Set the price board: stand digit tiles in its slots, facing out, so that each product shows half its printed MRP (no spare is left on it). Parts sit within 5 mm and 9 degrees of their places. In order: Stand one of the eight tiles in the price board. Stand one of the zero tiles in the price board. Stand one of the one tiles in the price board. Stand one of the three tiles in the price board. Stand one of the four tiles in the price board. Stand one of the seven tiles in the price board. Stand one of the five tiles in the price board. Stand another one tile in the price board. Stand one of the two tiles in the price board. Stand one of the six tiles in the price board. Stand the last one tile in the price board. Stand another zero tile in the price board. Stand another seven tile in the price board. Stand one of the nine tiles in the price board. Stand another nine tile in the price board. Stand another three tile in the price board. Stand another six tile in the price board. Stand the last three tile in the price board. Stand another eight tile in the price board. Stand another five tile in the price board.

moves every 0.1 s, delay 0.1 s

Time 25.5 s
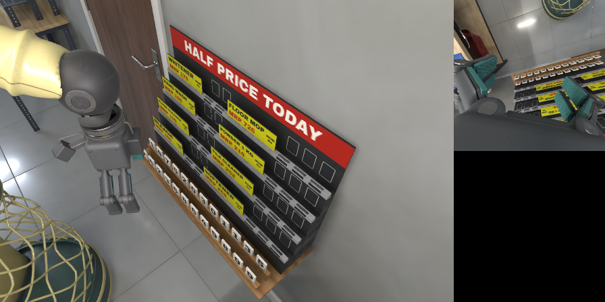C549 R455625336500600500488500599112e345520325

hold
B501500494
B505500480
R500500499 B510500463
B513499448
R500501497 B515499440
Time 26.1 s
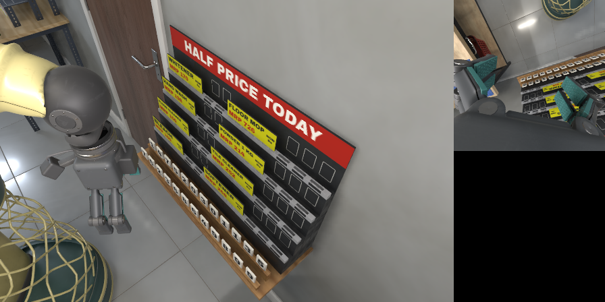C549 R454625323500600500496500600112e344520322

B516499439
B514499444
B511499455
R500499502 B507500472
hold
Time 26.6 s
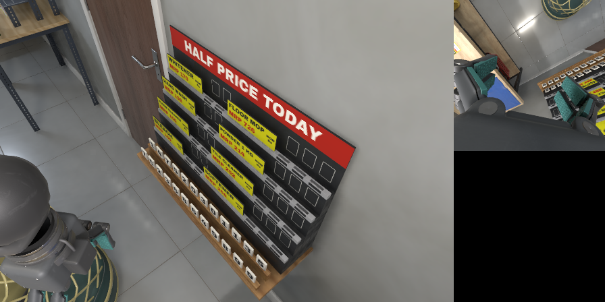C549 R447626288500600501515500599112e339520308

R501499504
hold
hold
hold
hold
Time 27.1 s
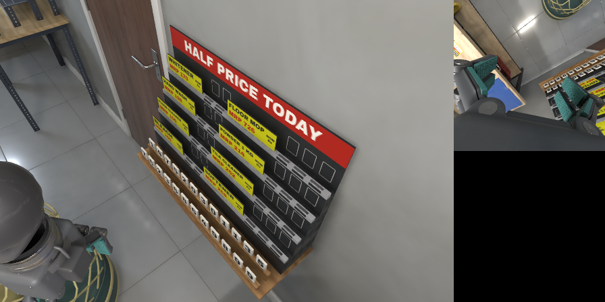C549 R447625288500600500516500599112e338520308

hold
R501504503500499499500
R502510506500498498491
R504518509500496497500
R505524513501494495484
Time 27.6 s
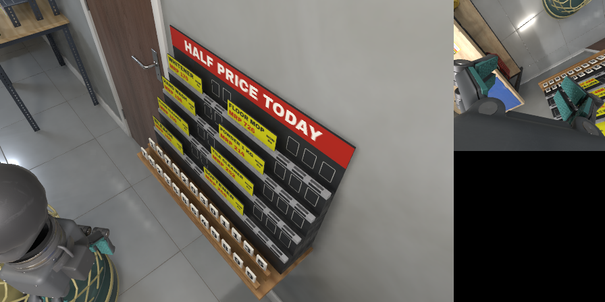C549 R447628290502600500514499599105e339520308

R506531517501493494500
R508536519501493492489
R509541523503495490500
R510544526506498488487
R510545528509501487500
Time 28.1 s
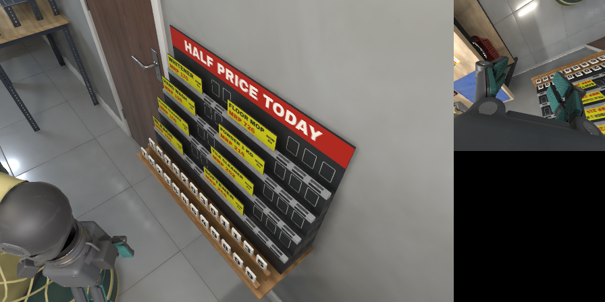C549 R452647300515599505503495600081e343522305

R509545529512504487488
R509544531517507487500
R509543533520509489491
R507542534523512492500
R506539535525514495495
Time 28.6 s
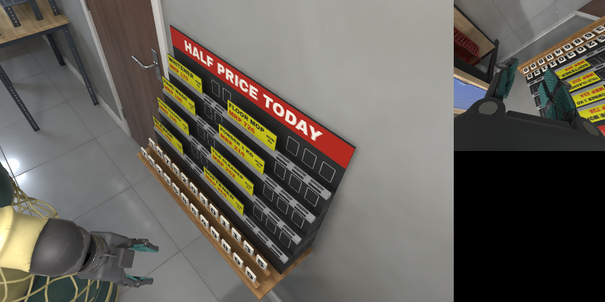C549 R457671317537589528510466594052e353531284

R504534535527516498500
R503530533528516502500
R501526530527516505500
R500522528525515506500
R499520528525515507500
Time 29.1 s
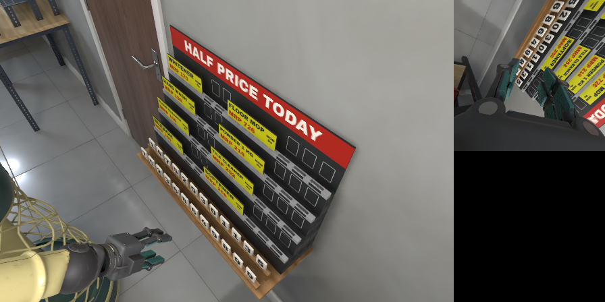C549 R458688335546570554536430561047e367561248

R498518527524515509503e511575452
R497517525524515511503e510571463
R497516526523514511496e508572468
R496517527524515512500e508573474
R495517527524516514500e508571480
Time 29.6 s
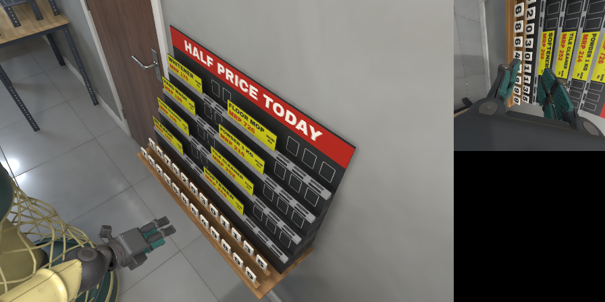C549 R457697349551555566562423516044e374597226

R494517528525517515500e508571485
R492519530526519516500e509570491
R491520531527520517500e510568497
R490520531527520517500e512563504
R490520531526520517500
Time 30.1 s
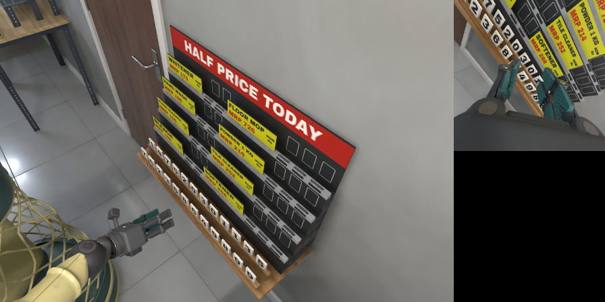C549 R453707364560541569578451462044e380631222

R489519530523518516500e513557514
R489518527520516514500e511551515
R491515523516514511500e507548513
R492514518512511509500e505540512
R494510512508508507500e504525509
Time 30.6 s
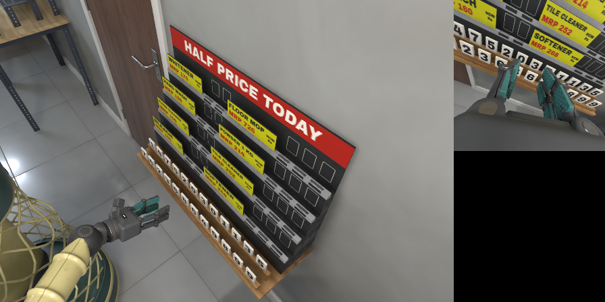C549 R448717378570534563569492428044e387659229

R496507508504505504500e503515506
R498503504502502502500e501507503
Re500502501
hold
hold
hold
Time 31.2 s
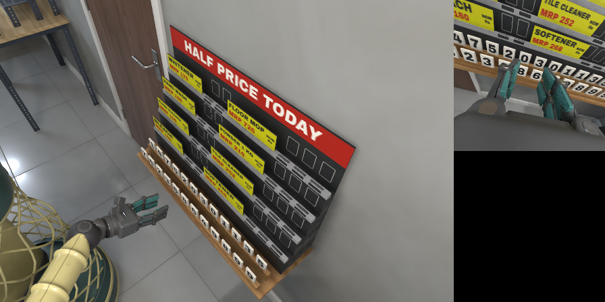C549 R447719380571534561565500424044e388667232

R504502506500501499500
R509504512
R514508521
R517512527
R519517529
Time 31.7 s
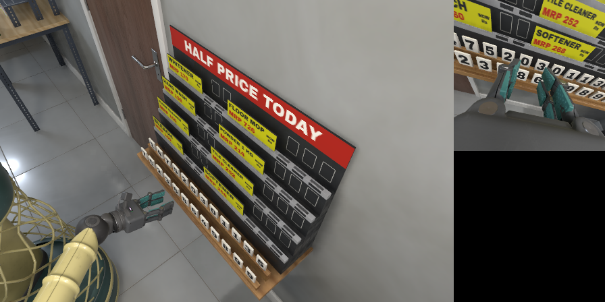C549 R452721387572534561564500424044e392669237

R518520525
R512519517
R506518509
R503512503
R501506501
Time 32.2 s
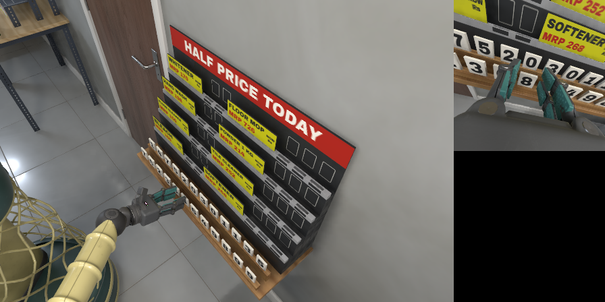C549 R458731396572534560564500423044e398677249

hold
R500501500
hold
R500500500
hold
R501503502500501499500
R504506503
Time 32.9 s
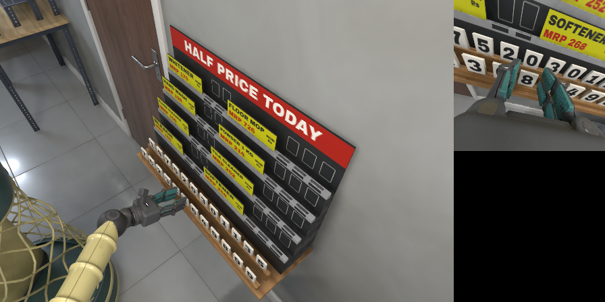C549 R459732397572534560564500423044e398679249

R506509505500500500500
R508509506
R507508506
R506505505
R503503503
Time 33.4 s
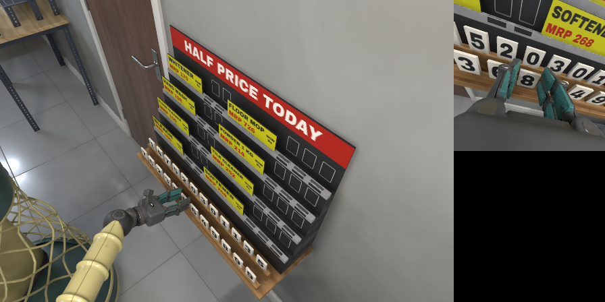C549 R462737399573533560564499423044e399682253

R502501502
hold
hold
R499500500500500500486
hold
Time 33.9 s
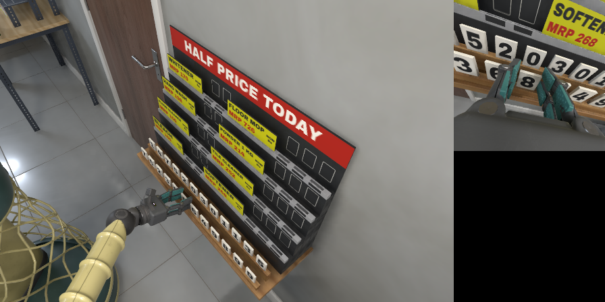C549 R463737400573533560564499423044e400682254

hold
hold
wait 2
R500499501
R500494500
R500488500
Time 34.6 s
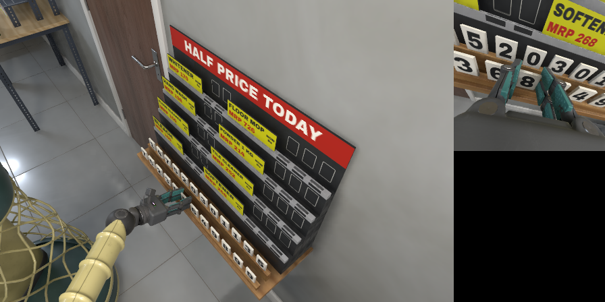C549 R463737400573533560564499423039e400682254

R500479500
R500472501
R500467501
R499467504501500499500
R496468513503500498500
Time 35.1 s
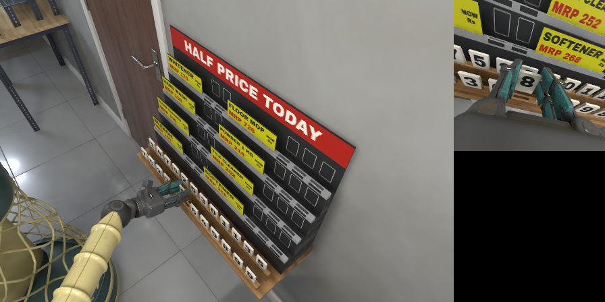C549 R463723400573533560564499423039e402674252

R494473523504500497500
R491478534506500496500
R489484540508500496500
R492488541508501496500
R497491538507501496500
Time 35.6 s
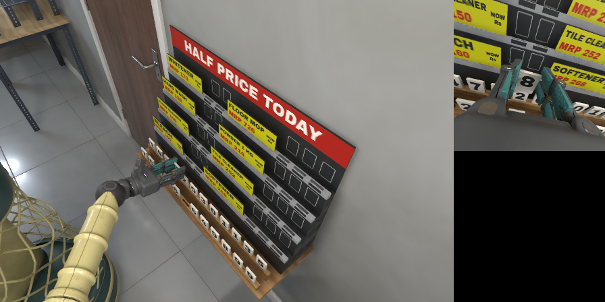C549 R458711416574523563564504423039e406676261

R505495533504500497500
R512499525502500498500
R513501517
R511501512
R508501507
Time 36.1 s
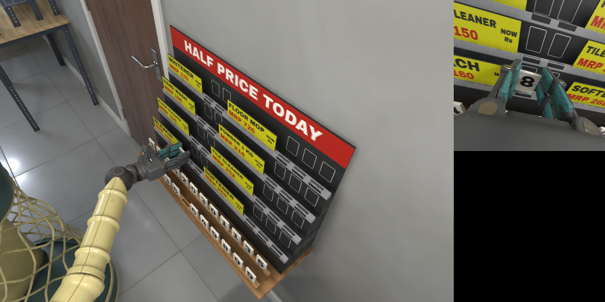C549 R463710430575516563564506423039e410683275

R504501503
Re502496502
R500500500
hold
hold
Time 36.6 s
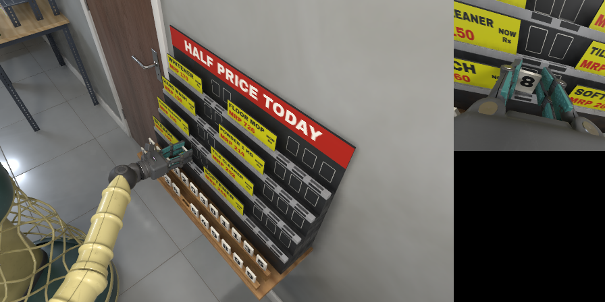C549 R464710431575516564564506423039e411682277

hold
R500501500
R500503500
R500505500500501501500
R500505500
R500503500
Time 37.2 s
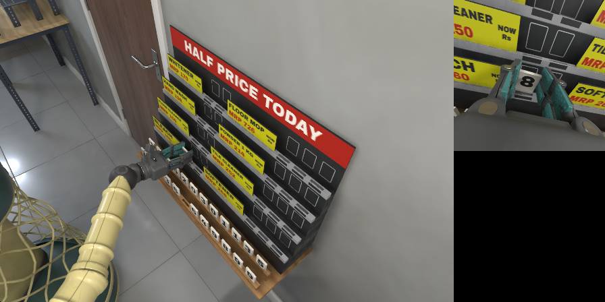C549 R464712431576517563563506423039e411683278

R500502499
R500502498
R500503499497499501500
R501503501495499503500
R502503503493500505500
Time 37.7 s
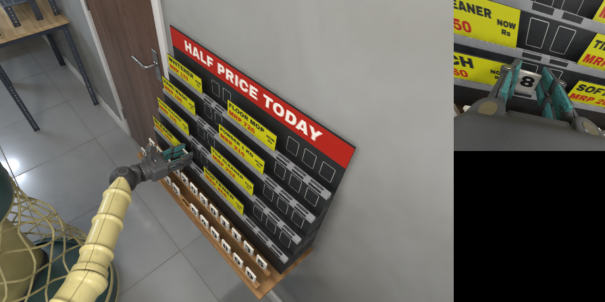C549 R465713431575519563563505423039e411683277

R502504503492500505500
R502504503492500504500
R501504503493500503500
R501503502495500502500
R500503501497500502515
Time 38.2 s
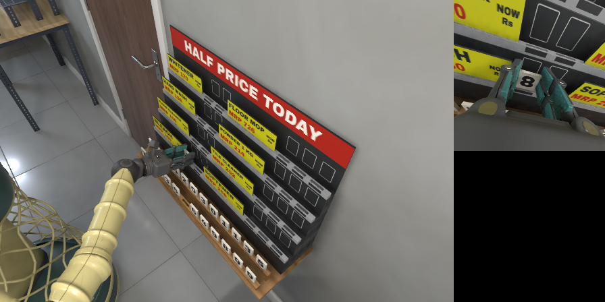C549 R465715433573532560563500423039e416671282

R500501501499500501505
hold
hold
hold
hold
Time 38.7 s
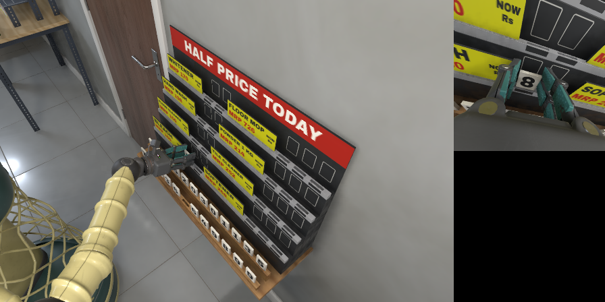C549 R466716433573534559563499423044e417669283

R495499496
R490497492501499500500
R486495487
R484494481
R490497473
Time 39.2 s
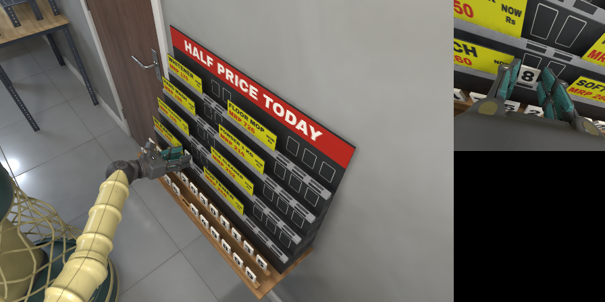C549 R461714428573533560564500423044e415669279

R499502465
R508508460
R514512460
R515516466
R513518474
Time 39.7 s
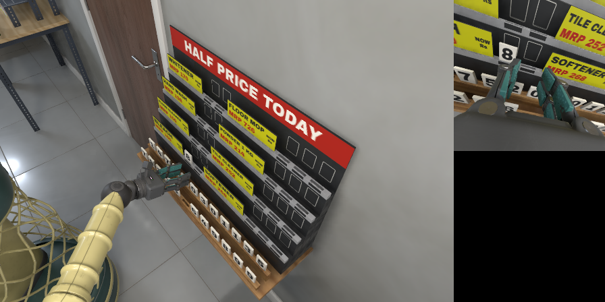C549 R464717409573534560564500423044e408668262

R508518485
R504517493
R501512499
R501506500
hold
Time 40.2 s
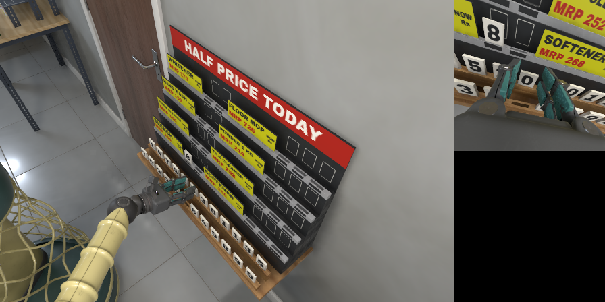C549 R467726403572534560564500423044e404674256

hold
hold
R501503502
R503506503
R506509505
R508510506
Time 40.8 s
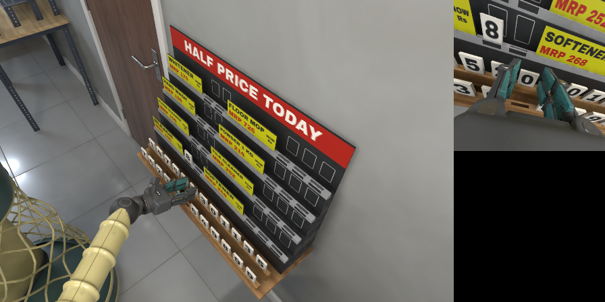C549 R468728404573534560564500423044e404675257

R507508506
R506505505
R504502503
R502500502
hold
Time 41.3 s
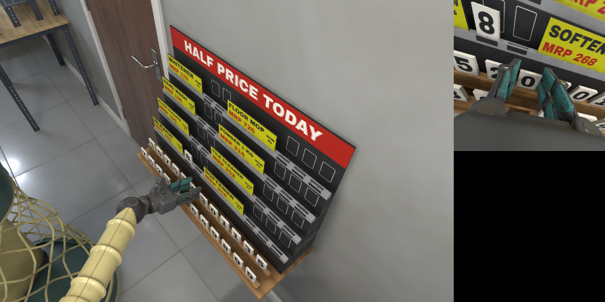C549 R471731406572534560564500423044e405677260

R500500500500500499486
R500500500
hold
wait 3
R500499500
R500495500
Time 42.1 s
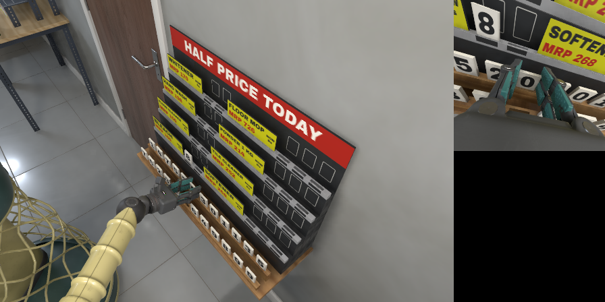C549 R471731407573533560564499423039e405678260

R500488500
R499479500
R499472500
R498468500501500500500
R497467501502500499500
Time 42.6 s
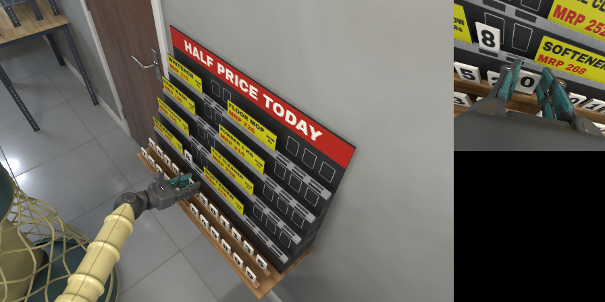C549 R471723407573533560564499423039e406672259

R493472505505500497500
R491479510508500496500
R492489516509501495500
R496496521508501495500
R505501522506500496500
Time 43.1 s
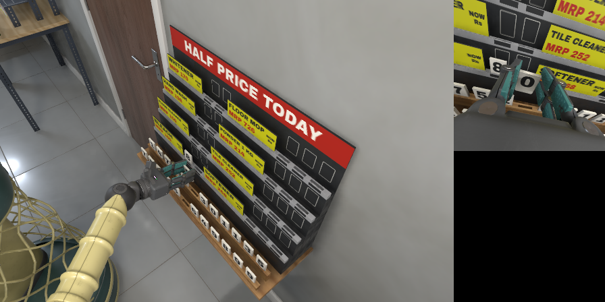C549 R467710410574523563564504423039e406674259

R513503519504500498500
R515503515502500499500
R511502511
R507502507
R504501503
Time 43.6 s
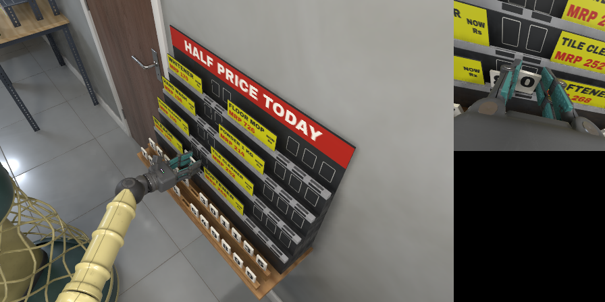C549 R473710419575517564564506423039e407682267

hold
hold
hold
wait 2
R500501500
R500504500
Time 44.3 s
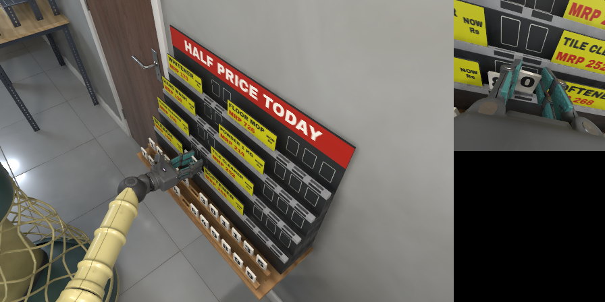C549 R474711420575517564564506423039e407682268

R500505500
R499503499
R500502498499500500500
R501503499497500502500
R502503501495500503500
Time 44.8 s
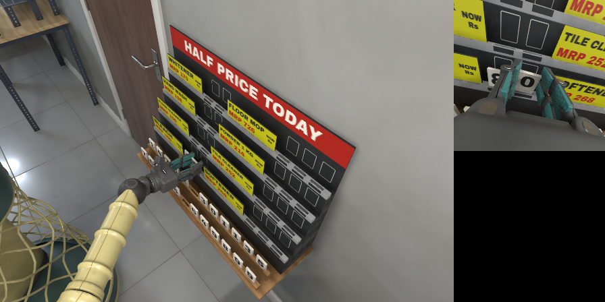C549 R474713420575518563564506423039e407683268

R502503503493500504500
R502503504492500505500
R502504504492500505500
R502504503493500504500
R501504502495500502500
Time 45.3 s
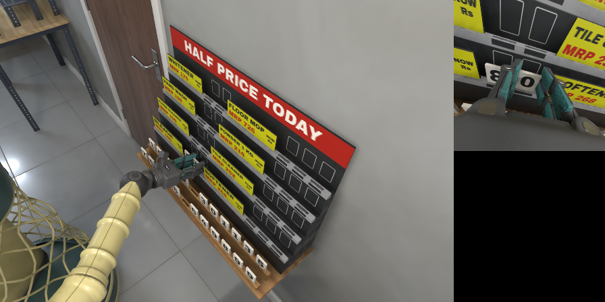C549 R475715421573530561563501423039e412671272

R500502501498500501515
R500501500499500500505
R500501500
R500500500500500500500
hold
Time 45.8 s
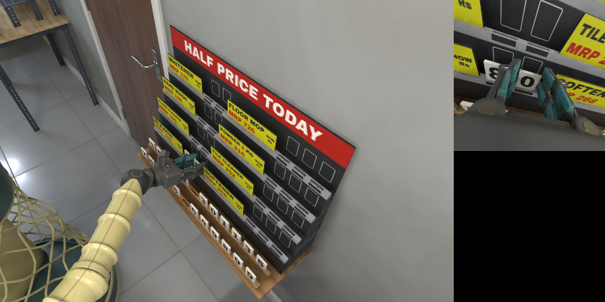C549 R475716422573533560564499423044e414667274

hold
hold
hold
hold
R495498497
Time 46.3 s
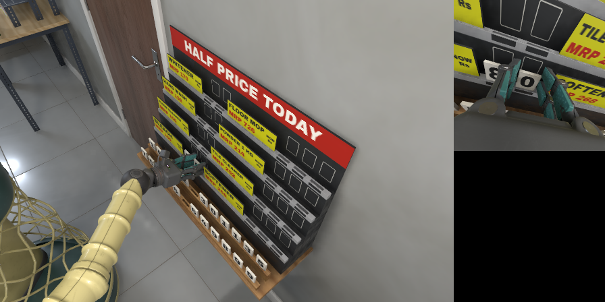C549 R475716422573533560564499423044e414667273

R491497493
R487495488
R485494483
R492495476e491491476
R502497469
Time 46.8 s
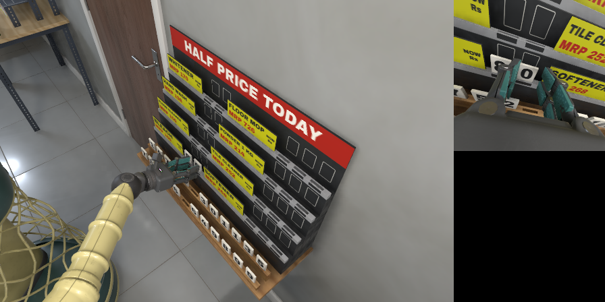C549 R469713415573533560563499423044e412666268

R513500463
R520503459
R525504458
R527504459
R528504459
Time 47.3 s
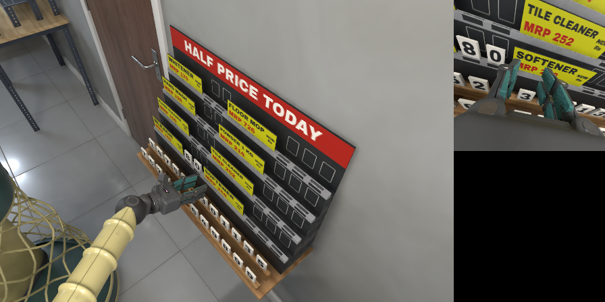C549 R479714394573533560564499423044e404662252

R528504458
R528504457501500500500
R527505458
R526506460
R525507462
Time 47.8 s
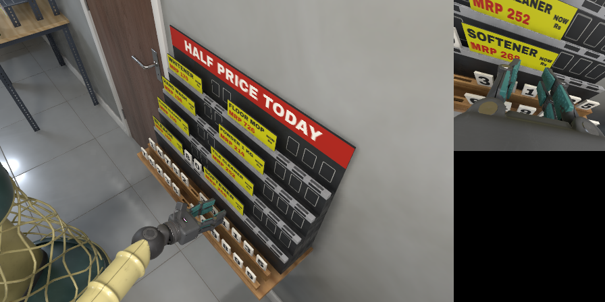C549 R494717372573533560564499423044e396661240

R522510468
R518514475
R511515486
R506515493
R502510498
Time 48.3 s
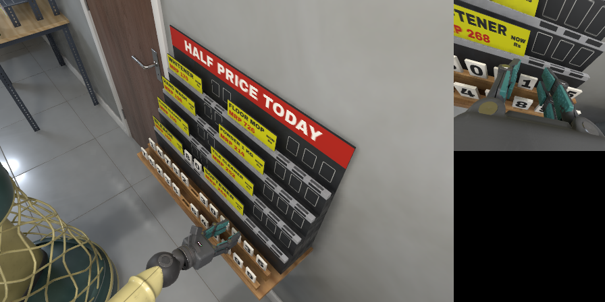C549 R503724358573533560564499423044e392664235

R500506500
hold
hold
hold
R502503502
R504506503
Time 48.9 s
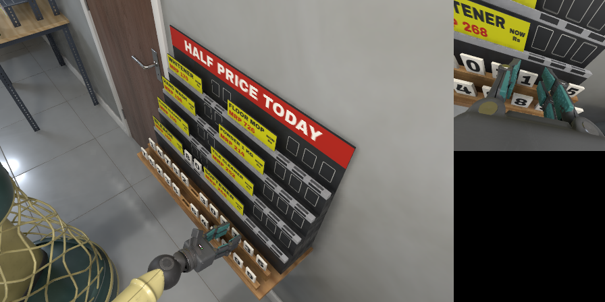C549 R504726358573533560564499423044e391667236

R506509505
R507510507
R506508507
R506505505
R504502503
